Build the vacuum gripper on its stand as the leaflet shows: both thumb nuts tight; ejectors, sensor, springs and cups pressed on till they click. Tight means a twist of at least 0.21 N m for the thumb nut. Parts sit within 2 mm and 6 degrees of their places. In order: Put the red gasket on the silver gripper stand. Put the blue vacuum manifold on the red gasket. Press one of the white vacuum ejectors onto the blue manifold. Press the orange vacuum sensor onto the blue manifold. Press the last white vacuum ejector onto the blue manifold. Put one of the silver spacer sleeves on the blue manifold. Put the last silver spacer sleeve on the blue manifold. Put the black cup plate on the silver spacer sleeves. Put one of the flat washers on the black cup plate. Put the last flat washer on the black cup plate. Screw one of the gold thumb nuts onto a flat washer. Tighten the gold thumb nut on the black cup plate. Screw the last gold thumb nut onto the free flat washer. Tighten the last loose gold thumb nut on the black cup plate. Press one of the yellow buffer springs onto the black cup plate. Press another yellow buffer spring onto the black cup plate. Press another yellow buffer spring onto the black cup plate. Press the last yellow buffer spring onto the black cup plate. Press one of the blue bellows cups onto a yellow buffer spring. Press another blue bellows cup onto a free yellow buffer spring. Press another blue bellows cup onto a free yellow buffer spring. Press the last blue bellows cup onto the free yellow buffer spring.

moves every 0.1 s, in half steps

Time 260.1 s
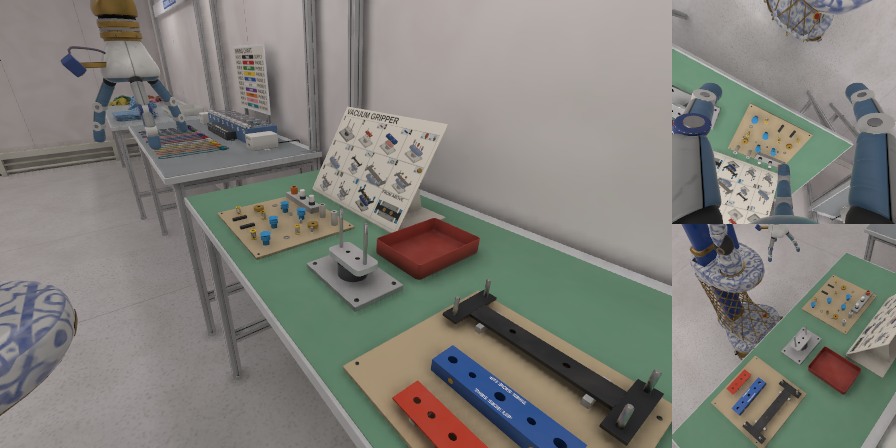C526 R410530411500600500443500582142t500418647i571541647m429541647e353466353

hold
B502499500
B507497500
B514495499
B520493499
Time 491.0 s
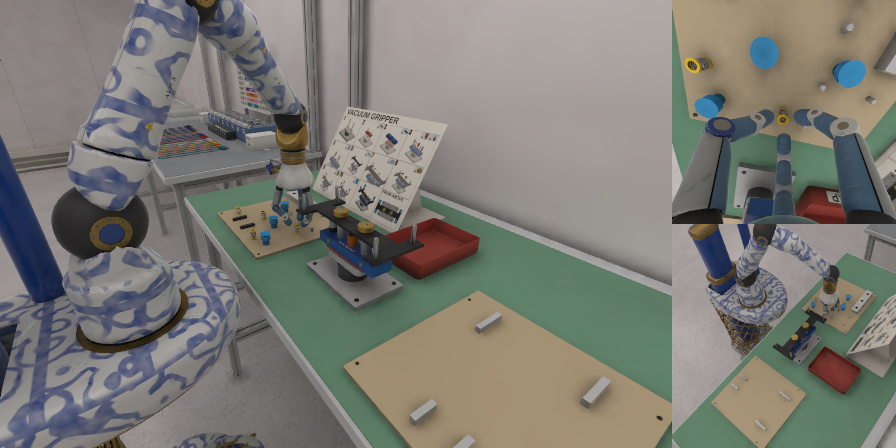C526 R470593449500600500595500533027t500478646i519511646m481511646e445477392

R500528500
R500520500
R500510500t500502500i498499500m502499500
R500504500t500504500i496498500m504498500
Rt500504500
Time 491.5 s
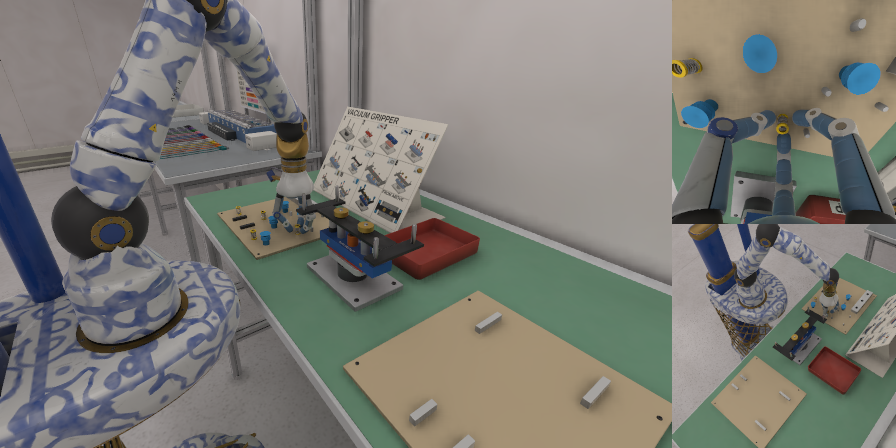C526 R470597449500600500595500533022t500481646i517510646m484509646e446479394

Rt500504500i496498500m504498500
R500500500t500504500i496498500m504498500
Rt500504500i496498500m504498500
Rt500504500i496498500m504497500
Rt500504500i496498500m504497500
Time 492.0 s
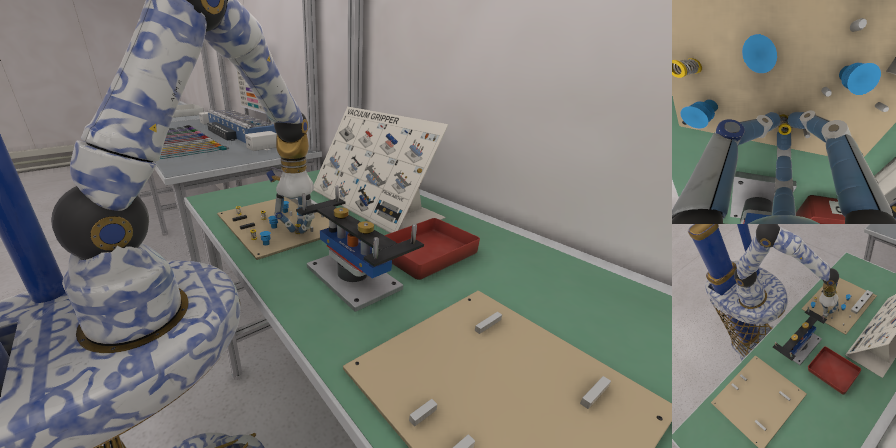C526 R470597449500600500595500533012t500486647i512507647m488507647e446479394

Rt500501499i499499499m502499499
R500498500t500506497i492495495m509495495
R500488500t500512493i484491490m516491489
R500474500t500516491i480489487m520489486
R501450498500496500500t500515492m519490488
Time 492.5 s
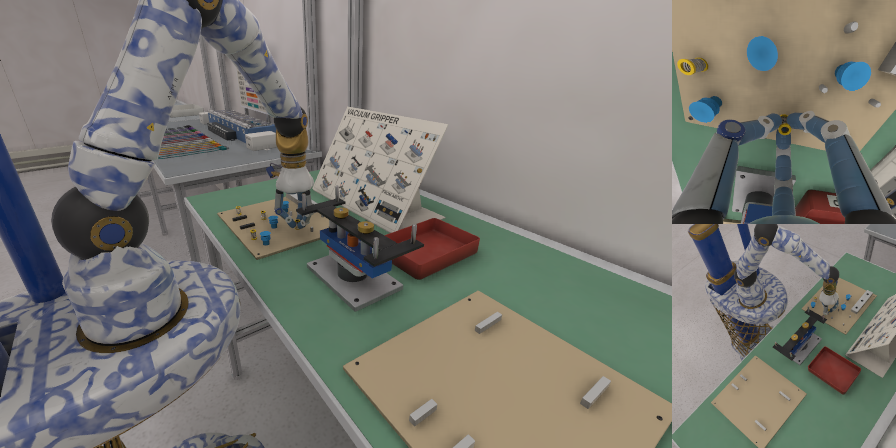C526 R470593449500600500594500533008t500488645i511506646m490505645e445478393

R503426495500488500500
R510404486500472500500i481488487
R518392478500458500500t500513493m518491488
R533392463499452502500
R545402448498450501500
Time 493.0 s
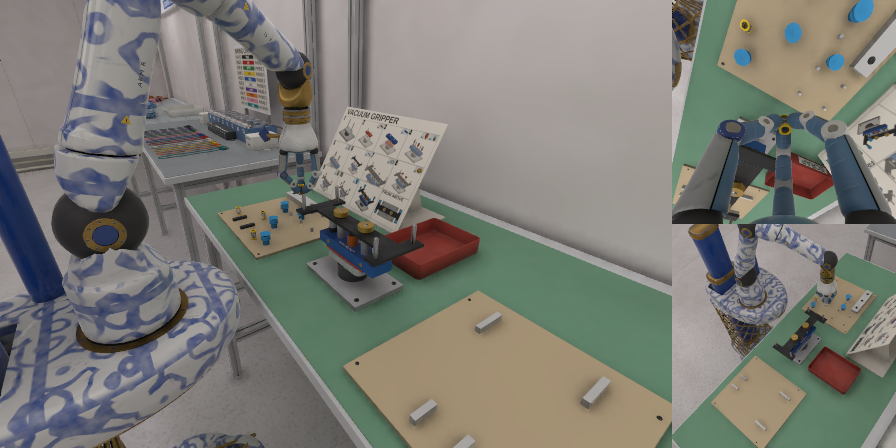C526 R476566443500600501579499562008t500488645i511506646m490505645e437471380

R557420433498450501500
R569438421498450501500
R577456413499450502500
R578472409500450500500m518492489
R581486406498450499500
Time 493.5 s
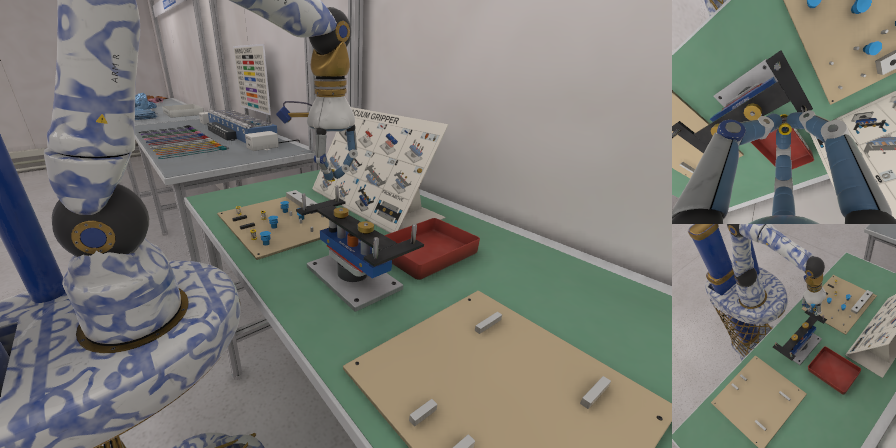C526 R496553421500600501542499591008t500488645i511506646m490505645e434468371

R581494406498450499500
R581500406498450499500
R579500405498450499500
R581500406498452499500e544514475
R578502409501452498500
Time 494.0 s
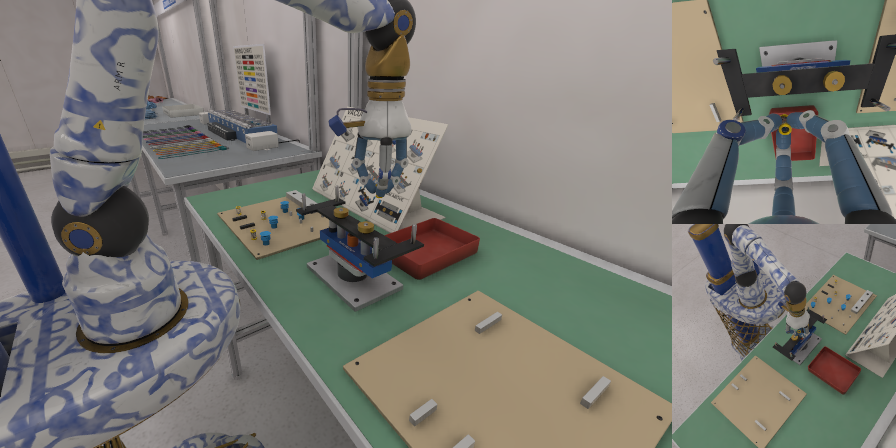C526 R518552395499600500497500600008t500488645i511506646m490505645e444471366

R569504421501458498500i480488486m518493489
R554508438498466499500
R536514460498480499500
R518516480
R504510493t500511494i483490489m515495491
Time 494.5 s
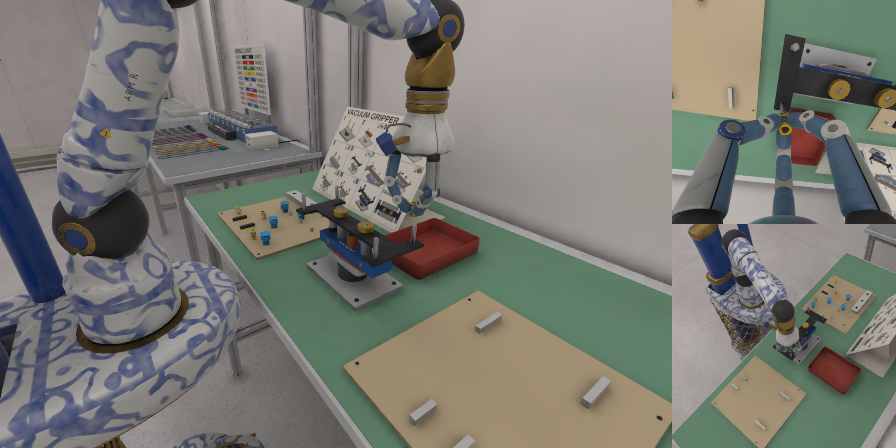C526 R529555383499600500476500597008t500488645i512506646m491505645e453475362

Rt500509496i486492492m512497494
Ri485492491
hold
hold
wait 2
R502502501
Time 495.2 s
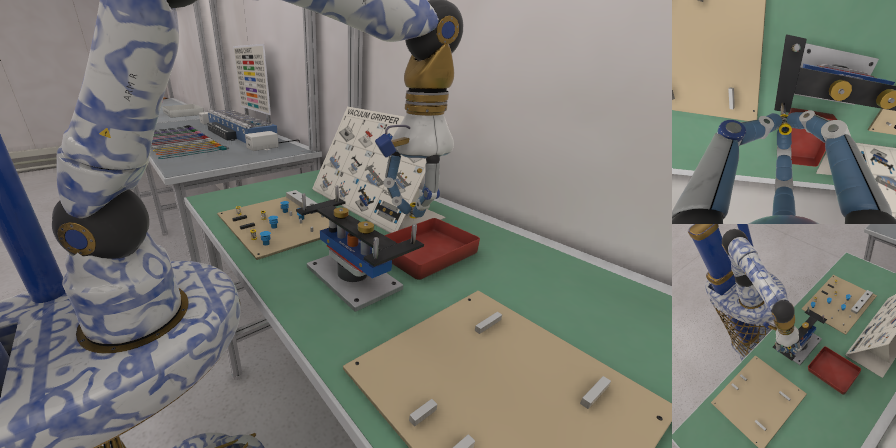C526 R529555383500600500476500597008t500488646i512506646m490506646e452475362

R504506501503500503500
R506508502505500505500
R504508499503500505500
R502510501501500502500
R502510501
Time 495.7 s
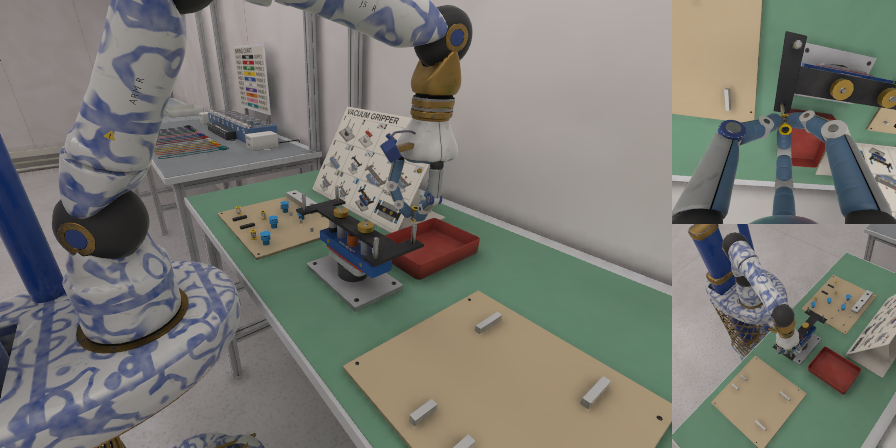C526 R530558383496600502476497597008t500488646i512506646m490506646e455476361

R502510501
R500510500
R498510499
R500510500t501509495i484491490
R500512500
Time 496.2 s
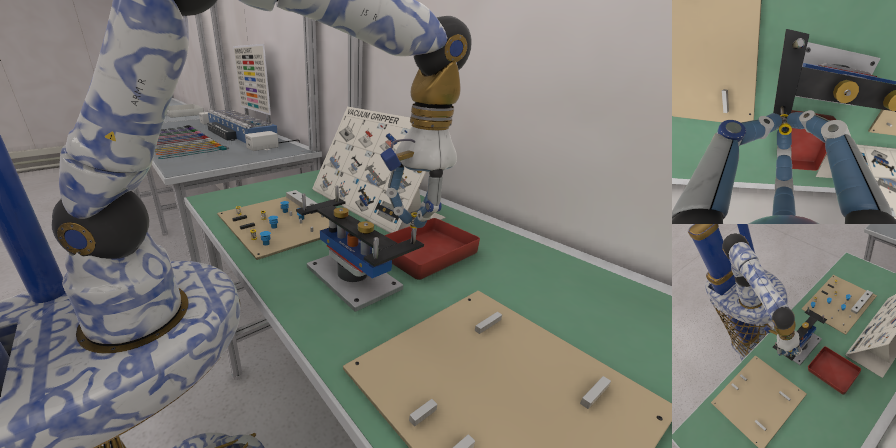C526 R530560384496600502476497597008t500488646i512506646m490506646e456477361

R500512500
R500510500
R500510500
R500510500
R500510500
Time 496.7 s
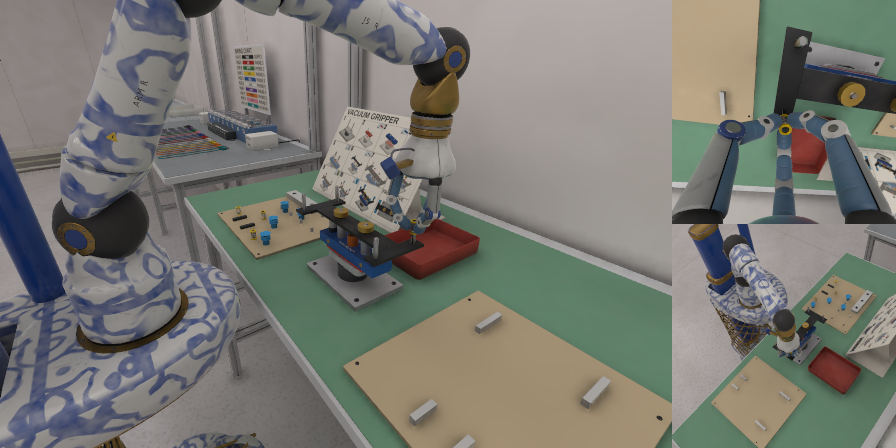C526 R530563384496600502476497597008t500488646i512506646m490506646e457477361

R500512500
R500512500
R500510500
R500510500
R500510500
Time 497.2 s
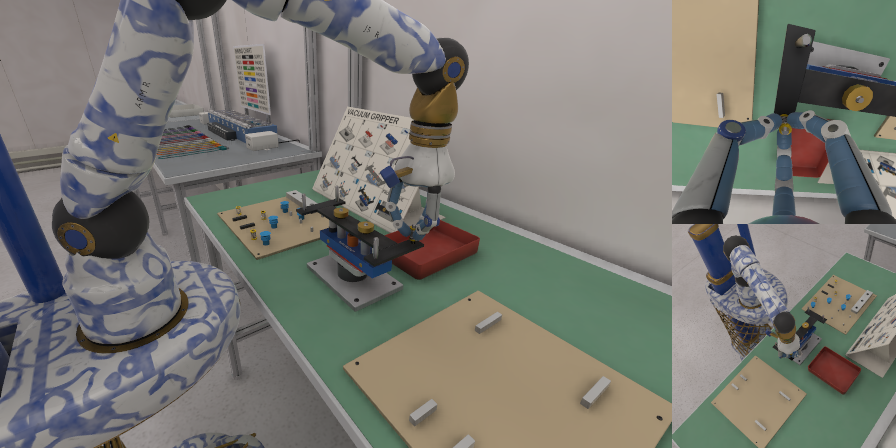C526 R530567384496600502476497597008t500488646i512506646m490506646e458478361

R500510500t501508495i483491489m512497494
R500508500
hold
Rt501509496i482491489m513496494
Rt501511495i481490487m515495492
Rt501513494i479489486m517494491
Rt501506497i489494494m509497496
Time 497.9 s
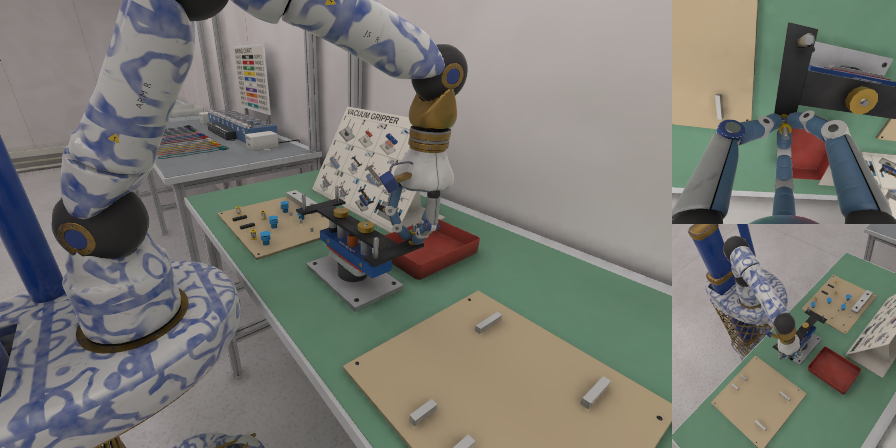C526 R530568383496600502476497597008t500488645i511506646m490506646e458478361

R502498501t500499500i499500500m499500500
Ri501500500
Rt500498500i501501500m499501500
Rt500498499i501501499m498501499
Rt500497500i501501500m498502500
Rt500495500i504503499m494504500
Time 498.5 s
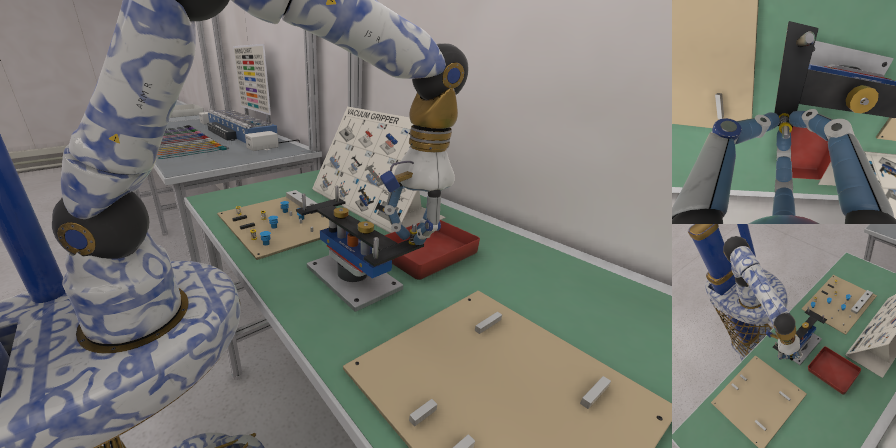C526 R530568384496600502476497597015t500485645i515508646m488507645e458478361

Rt500495501i504503500m494504501
Rt500496501
R500494500
R498482499
R493466504t500499500m499500500
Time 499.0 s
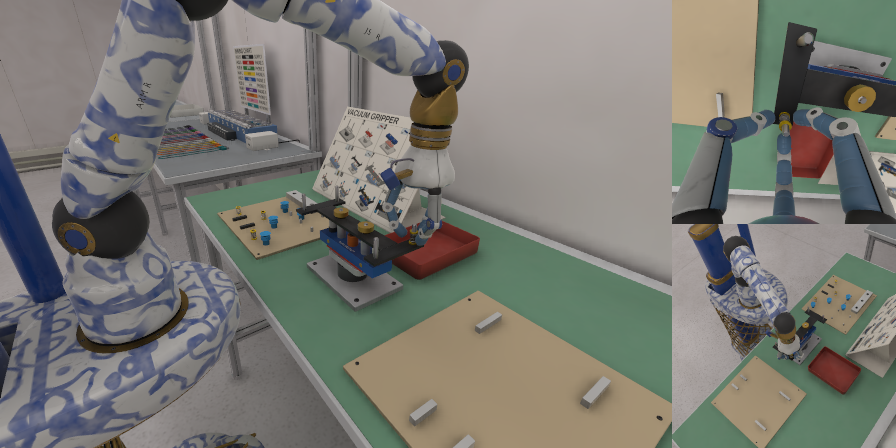C526 R530566384496600502476497597026t500479646i518510646m482511646e458477361

R482450512t500499500
R457450530t500499500
R428464551500502500500
R408480566500504500500
R400492571
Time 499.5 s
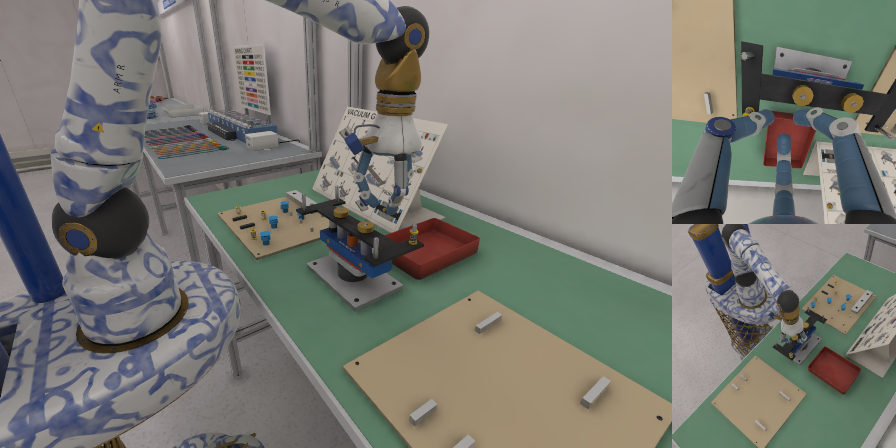C526 R515556393498600502477497597027t500478646i518510646m482511646e444471364

R400498571499502502500
R400500571499502502500
R398500572500502500500
R398500572500502500500
R398504572500504500500
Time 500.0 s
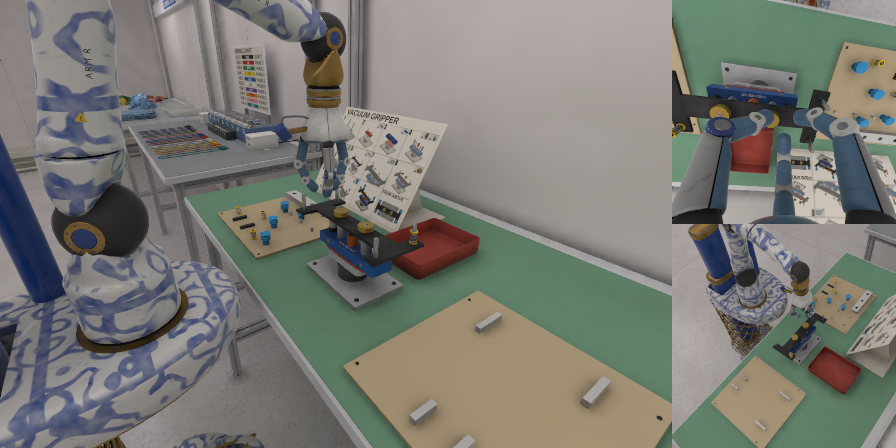C526 R488556412499600502479498598027t500478646i518510646m482511646e426467367

R400508573
R400512571499502502500
R403520569498502501500
R405534568500502500500
R408548566500504500500
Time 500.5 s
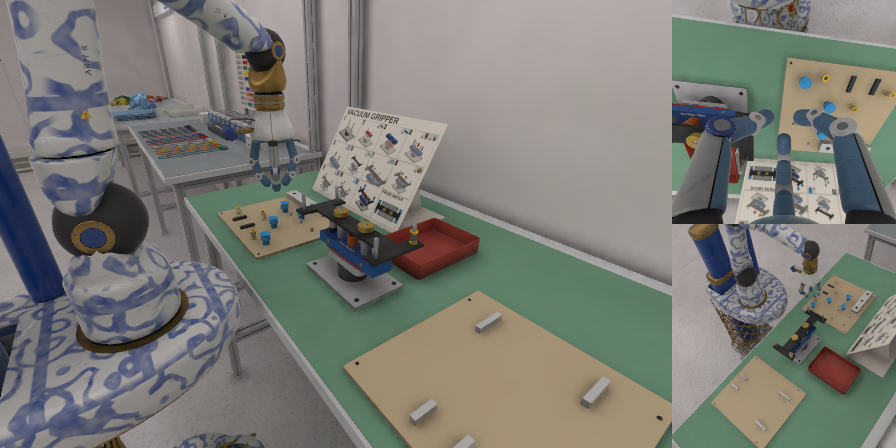C526 R461561431500600500482500598027t500478646i518511646m482511646e419466368

R416564558
R431582550500502500500
R451588537
R469584523502502501500
R485568510e547516533
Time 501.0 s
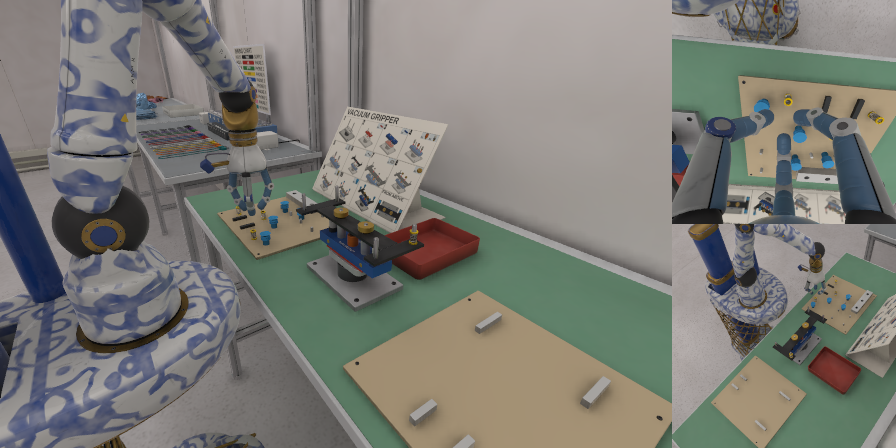C526 R444581442500600499485501599027t500478646i518511646m482511646e431469379

R493546504
R499526502
hold
hold
hold
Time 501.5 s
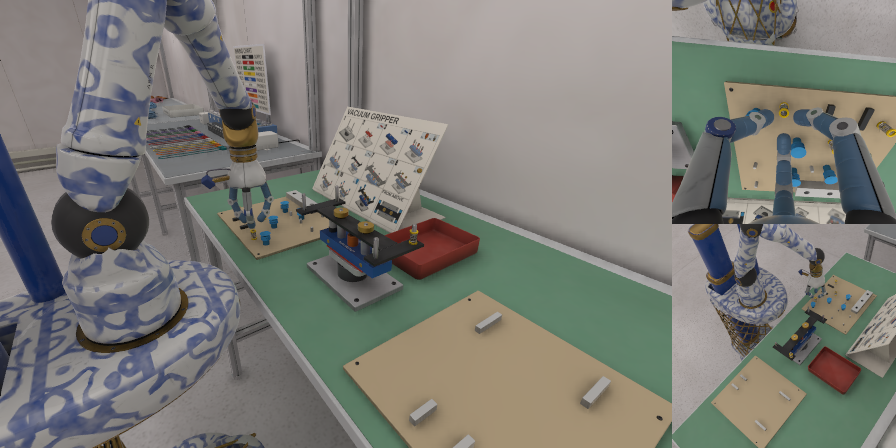C526 R443588443500600500485500599027t500478646i518511646m482511646e436471382

R500500500
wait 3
R500504500
R500510500
R500518500
R500526500
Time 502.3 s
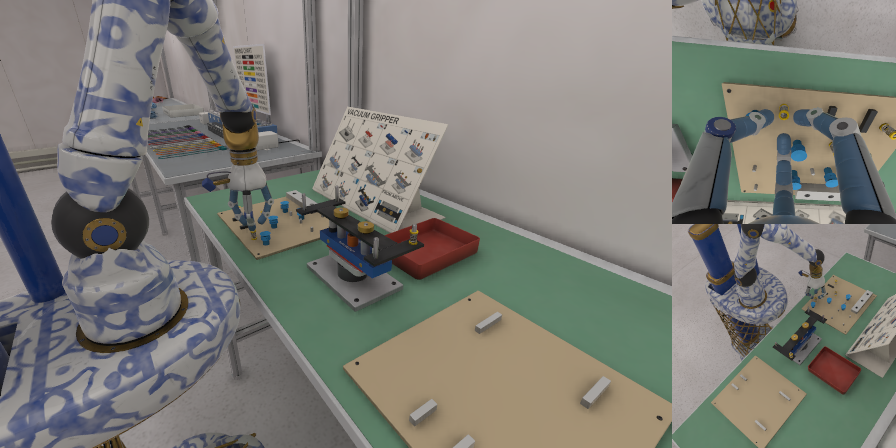C526 R444590443500600500485500599027t500478646i518511646m482511646e438472384

R498528499
R500528500
R500520500
R500510500t500503500i498499500m502499500
R500504500t500505500i496498500m504498500
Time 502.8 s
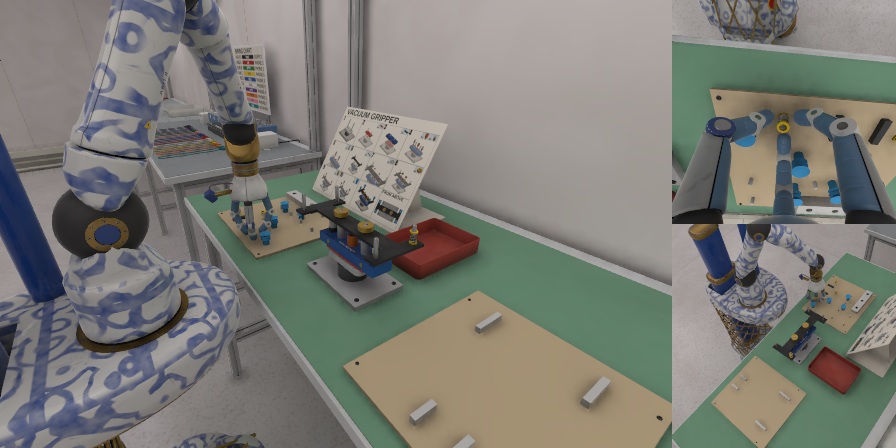C526 R443597443500600500485500599026t500479646i518510646m482510646e441474387

R500502500
R500502500t500505500i496498500m504498500
Rt500505500i496498500m504498500
Rt500505500i496498500m504498500
Rt500505500i496498500m504498500
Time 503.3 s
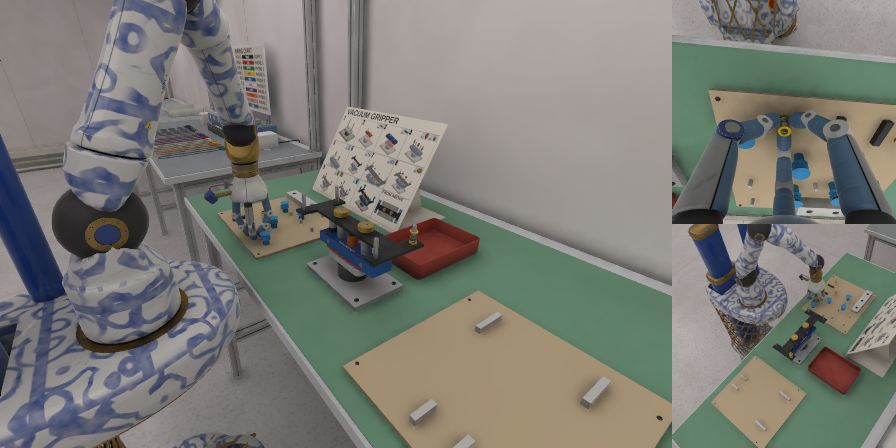C526 R443597443500600500485500599012t500487647i513507647m487507647e441474388

Rt500501500i500499500m500499500
Rt500506497i493495496m508495496
R500498500t500512493i485491490m515491490
R500488500t500516491i480489487m520488487
R500474500m519489487
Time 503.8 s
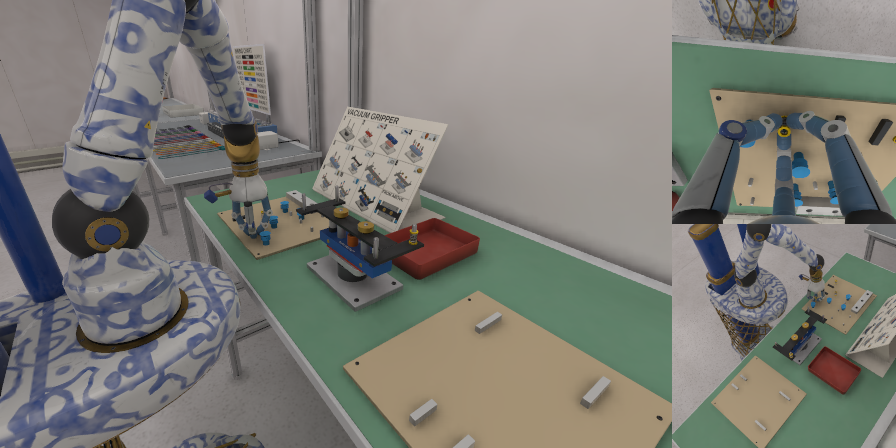C526 R443596443500600500485500599008t500489646i511506645m489506646e440474387

R501452498t500514492
R503430497i482491489
R509408488500498500500
R520396478
R533396463499498502500
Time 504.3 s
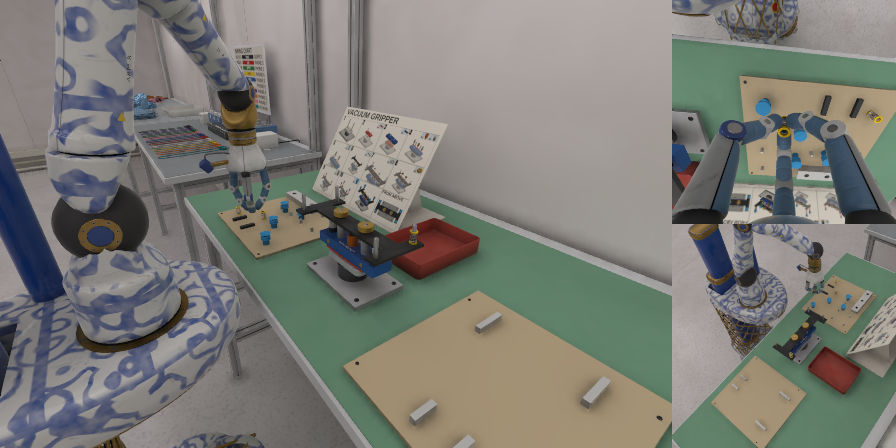C526 R446576440501600501484499599008t500489646i510505645m489507646e427467375

R546402452498496501500
R560418439
R569436427499498502500
R576452419500498500500i482493489m519488487
R580466416498496499500
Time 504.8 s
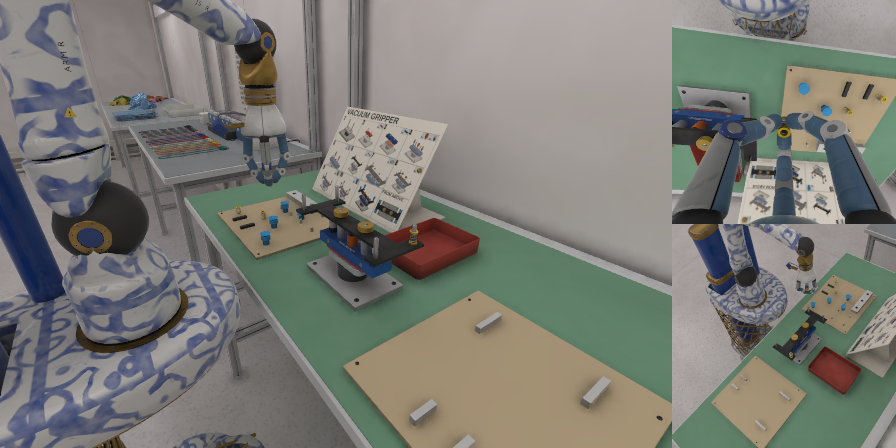C526 R462555423500600501482499598008t500489646i510505645m489507646e411466365

R583480413
R586490411498498499500
R584496411498498499500
R584500409498498499500
R586500409
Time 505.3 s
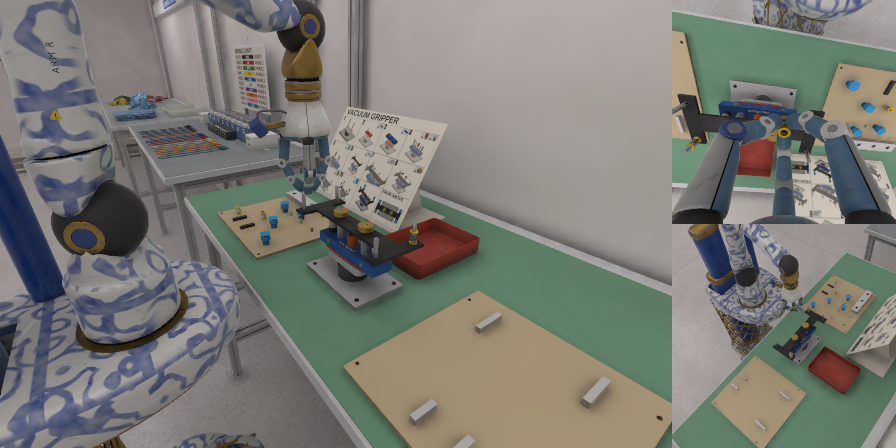C526 R485552400499600501479499598008t500489646i510505645m489507646e416465364

R584500411499498498500
R584502411499496498500
R581502414
R572504424
R558508439498498499500
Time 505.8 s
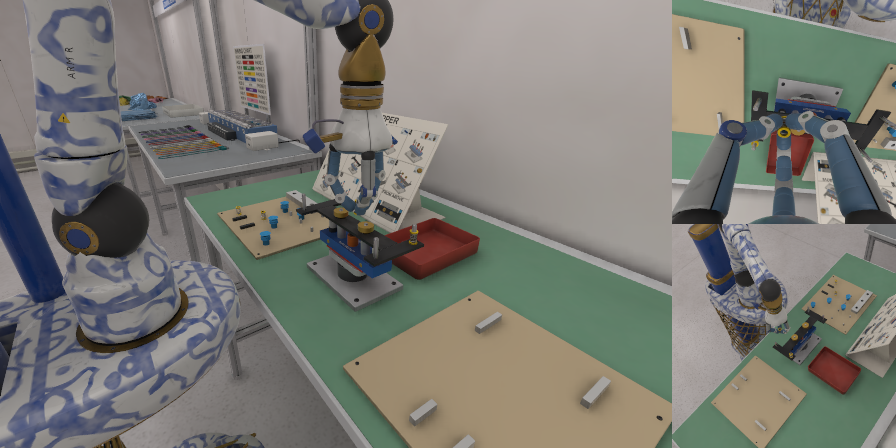C526 R507553378499600501477499597008t500489646i510505645m489507646e430467363

R536514460i482494490
R518518480
R506510491
R503504497499500498500
hold
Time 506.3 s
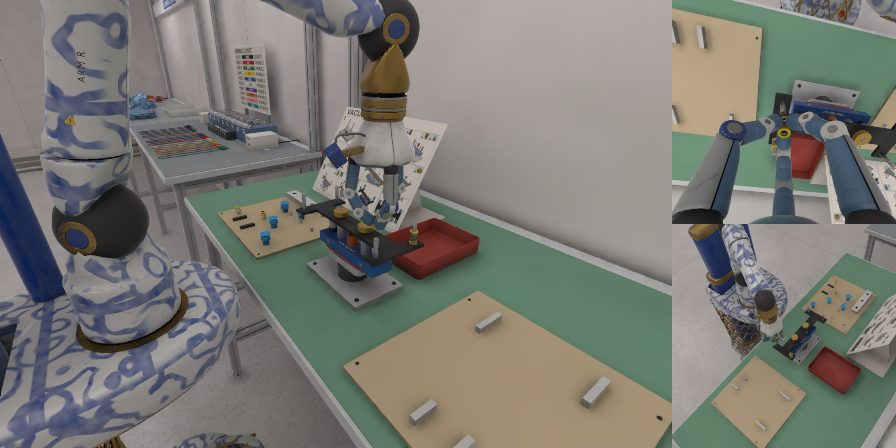C526 R512556372500600500476500597008t500490646i509506645m488506646e435468362

hold
hold
hold
hold
R498502499501500498500
R497504497501500496500
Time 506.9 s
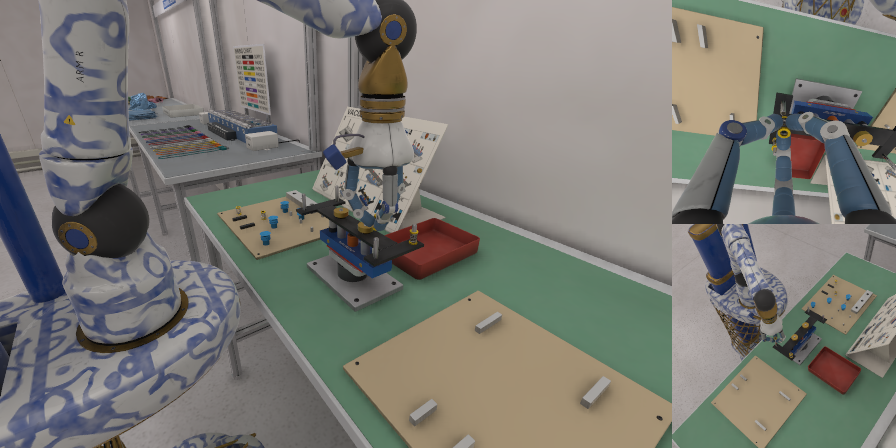C526 R512556372501600500476500597008t500490646i509506645m488506646e435468362

R497508495502500494500
R497510495500500494500
R499510498t499513493m521489486
R498510499501500498500
R501510498
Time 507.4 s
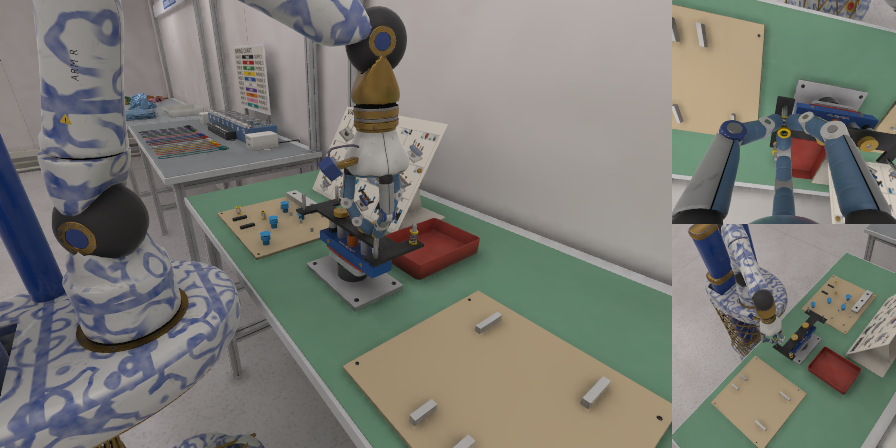C526 R512559371505600501476500597008t500490646i509506645m488506646e433467362

R501510498
R500512500
R499512502
R500510500
R500510500
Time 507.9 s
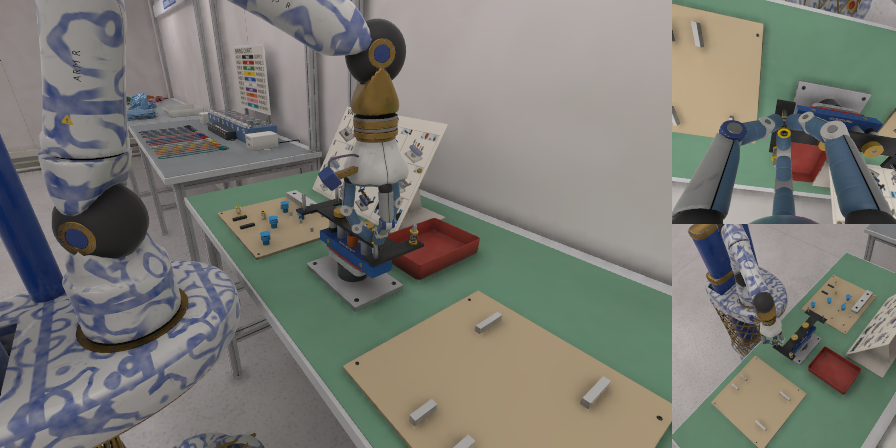C526 R512562371505600501476500597008t500490646i509506645m488507646e434468362

R500510500t499513493i483494491
R500510500
R500510500
R500512500
R500512500
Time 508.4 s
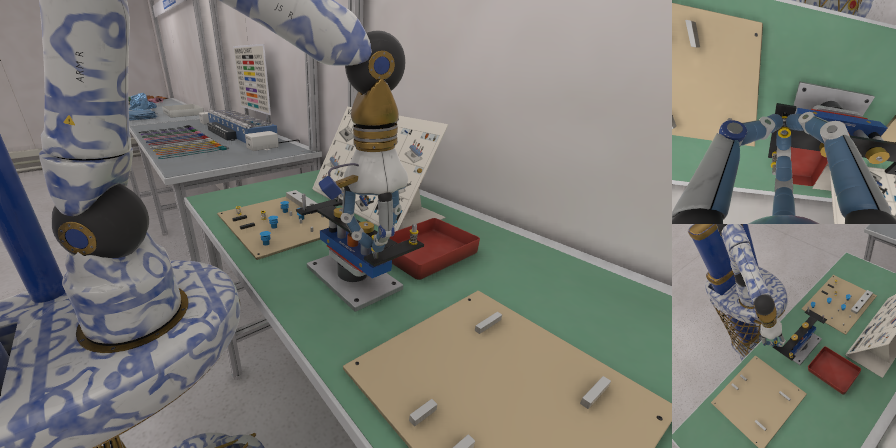C526 R512565371504600501476500597008t500490646i509506646m488507646e435468362

R500510500
R500510500t499513493i483494490m522488485
R500510500t499513493
R500510500t499510495i486495493m519490488
R500510500t499508496i490497495m516492490
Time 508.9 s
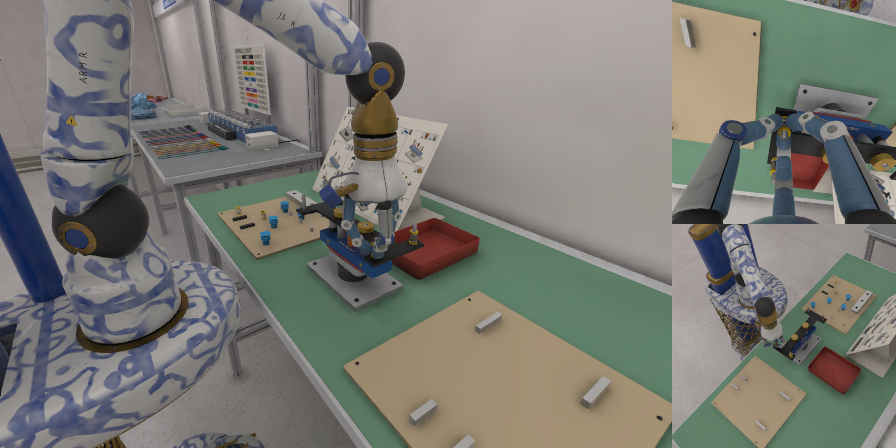C526 R512568371505600501476500597008t500489646i510506646m488507646e437468361

R500508500t499508496
Rt499508496m518490488
Rt499508496
Rt499510495i487496493m520490487
Rt499511494i485495492m521489486
Rt499506497i492497496m511494494
R500500500t500499500i500500501m500499500
Ri501501500m499500500
Rt500498500i502501500m499501500
Rt500498500m499501500
Rt500497500i502502500m498501500
Rt500493500i506503500m495503500
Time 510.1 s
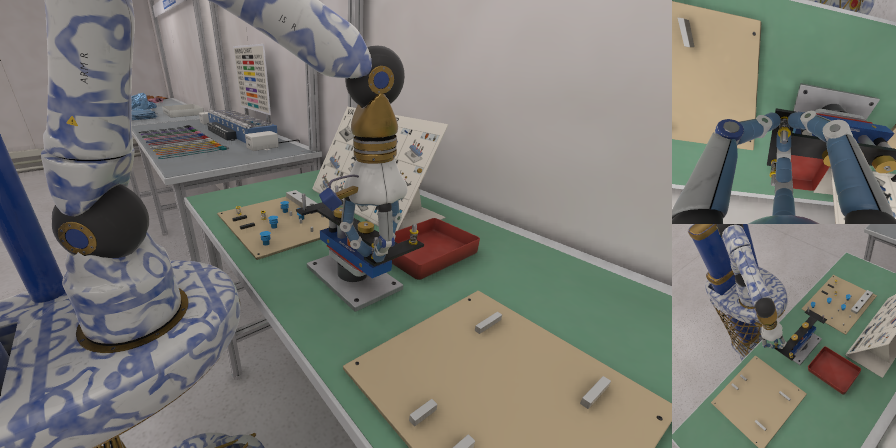C526 R512569371505600501476500597014t500486646i512508646m485508647e437468362

Rt500493500
Rm497502500
R500496500i502501501
R500486500
R498472501
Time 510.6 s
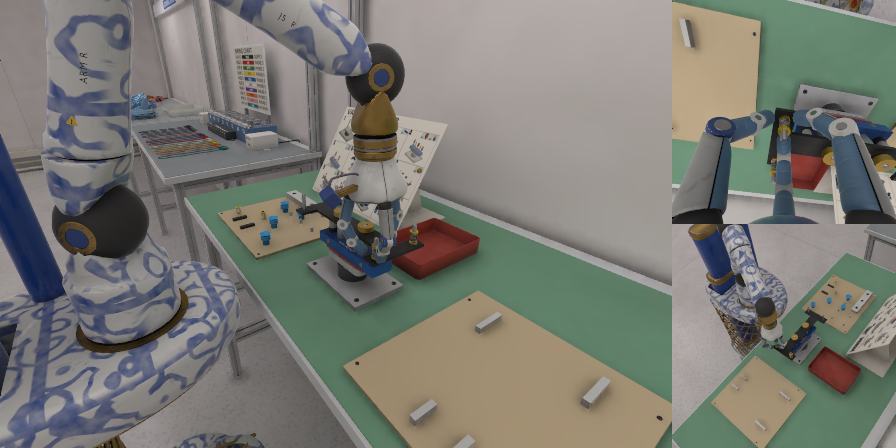C526 R512567371505600501476500597026t500479646i518511647m481511647e436468362

R493454512
R482444528t500499501i501500500
R461456560
R441478588499500502500
R433492602
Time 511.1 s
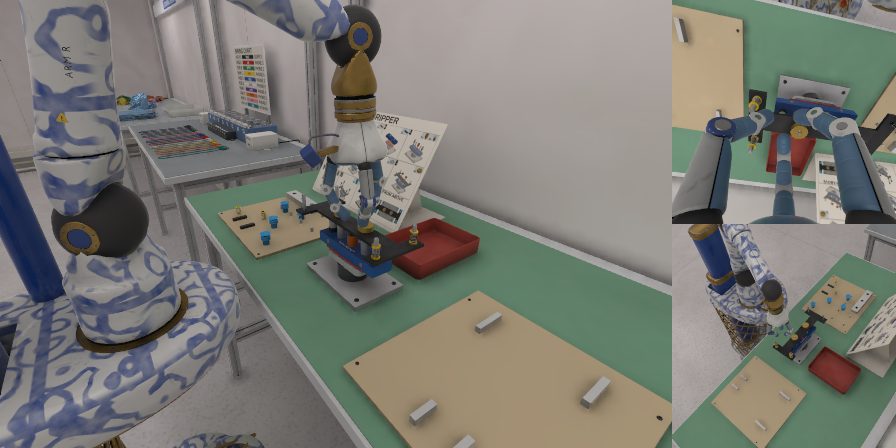C526 R503557384505600500476501597028t500478647i519511647m481511647e426466363

R433500604
R433500604501500502500
R433500604501500504500
R433502604
R432502606
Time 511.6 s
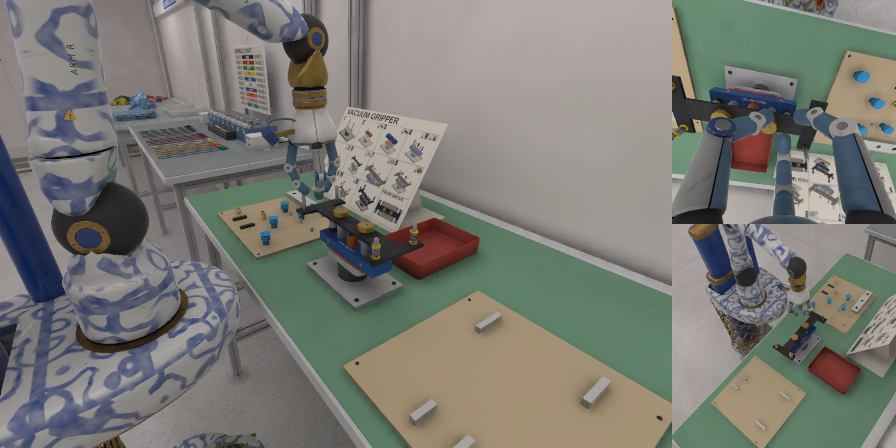C526 R485556412504600500476501597028t500478647i519511647m481511647e421466366

R433502604501500502500
R433502604
R433508604501500502500
R432512606501500502500
R432520606e551516541
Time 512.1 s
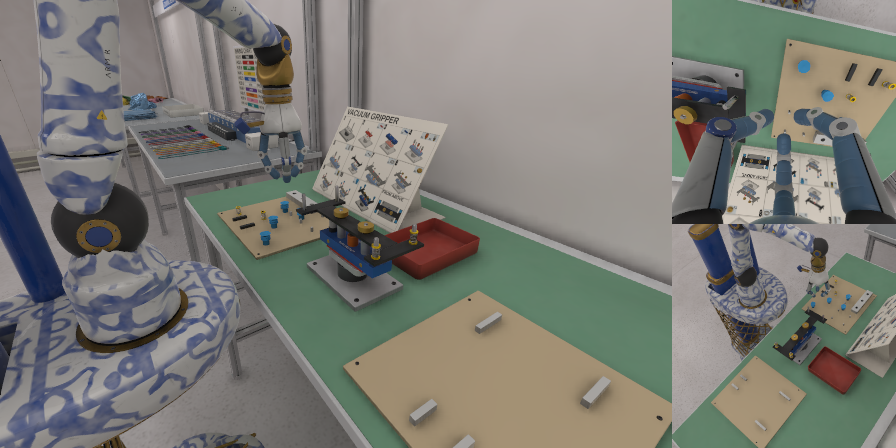C526 R466558439502600499476501597028t500478647i519511647m481511647e427467373

R435528603501500502500e555522550
R438538599
R439552596
R446572585
R457584569503500503500
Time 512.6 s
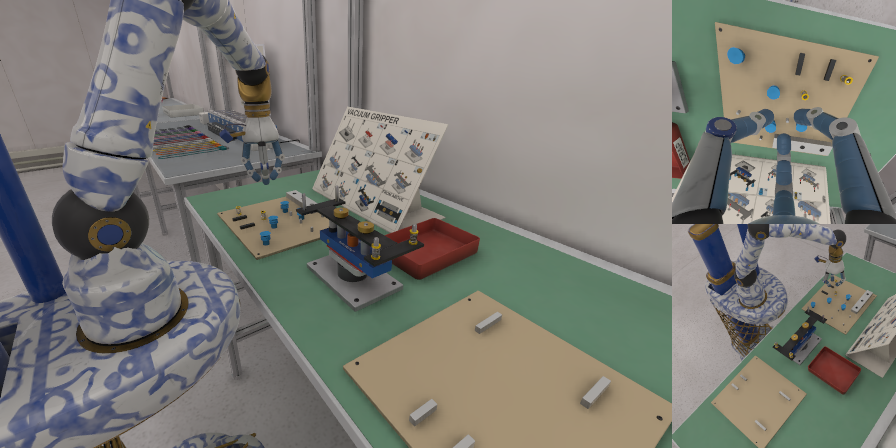C526 R449570465501600499476502597028t500478647i519511647m481511647e440475391

R471586546
R485578525
R493558511
R499536502
R500516500
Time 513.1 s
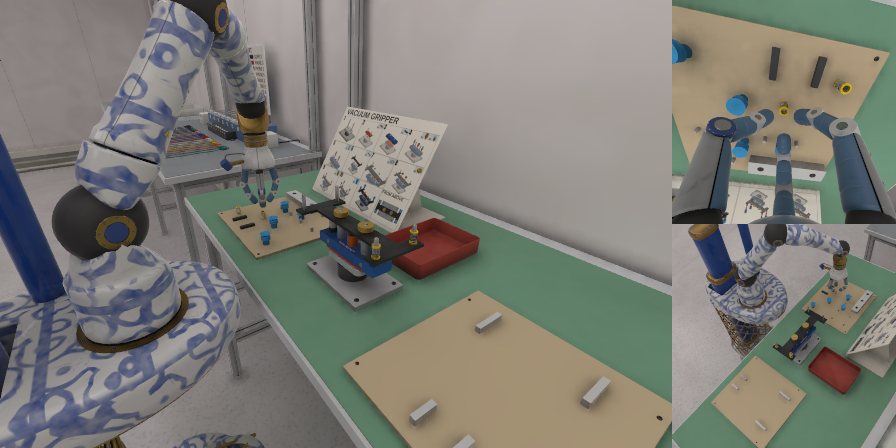C526 R444588472500600500476500597028t500478647i519511647m481511647e444483402

hold
hold
hold
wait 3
R500504500
R500508500
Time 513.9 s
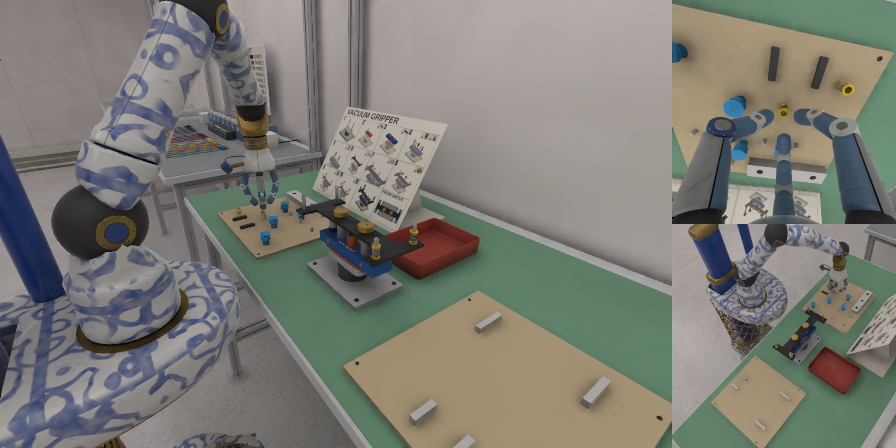C526 R444589472500600500476500597028t500478647i519511647m481511647e444483402

R500518500
R498524499
R498528499
R500528500
R500520500
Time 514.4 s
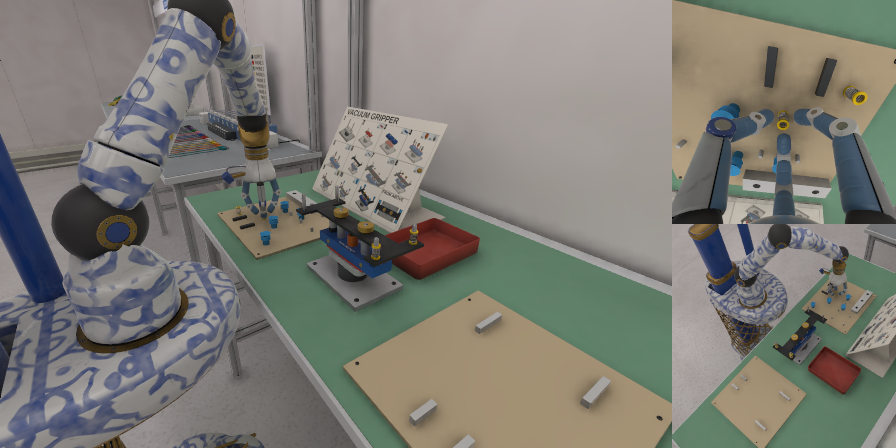C526 R444596472500600500476500597028t500478647i519511647m481511647e446485405

R500510500t500504500i497499500m502499500
Rt500506500i495497500m504498500
R500502500t500506500i495497500m504498500
Rt500506500i495497500m504497500
Rt500506500i495497500m504497500
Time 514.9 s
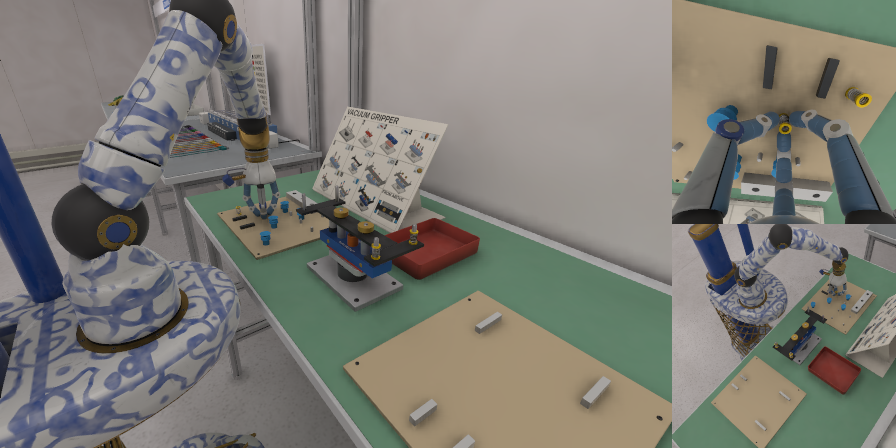C526 R444597472500600500476500597015t500486647i513507647m486508647e446486406

Rt500506500i495497500m504497500
Rt500502499i499499499m505498500
Rt500504498i495497497m504498498
Rt500510494i487492492m511494493
R501498498t500513493i483490490m514492491
